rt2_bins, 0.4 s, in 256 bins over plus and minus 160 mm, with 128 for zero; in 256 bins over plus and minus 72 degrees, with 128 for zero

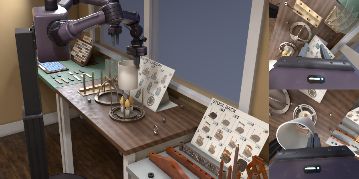R 504 -154 350, 1 -1 -100, 73 -68 1, 3. L 499 330 366, 0 0 -100, 73 68 0, 42. Base. Camera -79 -1969 990, 28 88 -38, 95 -30 0

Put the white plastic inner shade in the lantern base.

0 129 154 122 128 128 122 255 128 128 128 128 128 128 157 128 128 128
